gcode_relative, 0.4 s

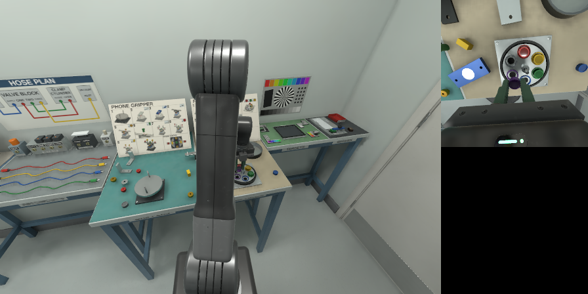R 473 -139 87, 0 0 -100, 13 -99 0, 24. Base. Camera -83 -7 648, 79 -6 -62, -8 -100 0

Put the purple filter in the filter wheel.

G91 G1 X-1.0 Y4.4 Z-17.5 A0.0 B0.0 C0.0 S0.4
